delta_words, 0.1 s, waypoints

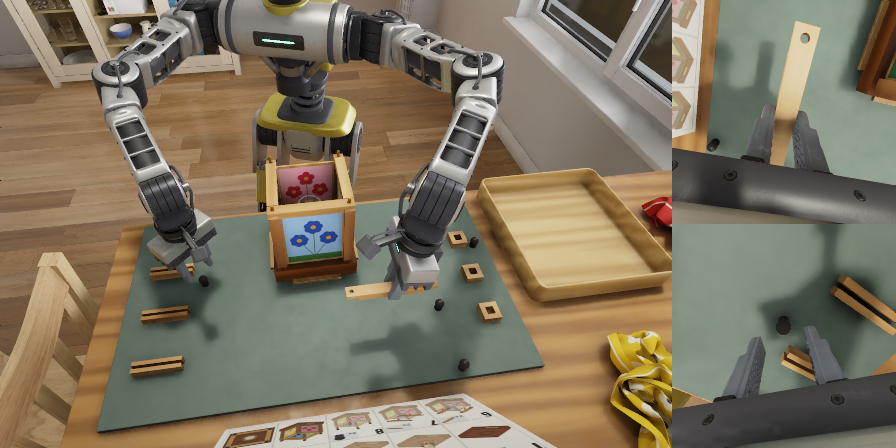R -285 660 456, 0 100 0, -60 0 -80, 41. L 97 576 360, -18 98 -3, -14 0 99, 19. Base. Camera 732, 0 75 66, 100 0 0

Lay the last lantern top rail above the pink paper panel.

R right 0 cw 1 L left 12 up 57 away 20 tipaway 0 close 19 B500500500
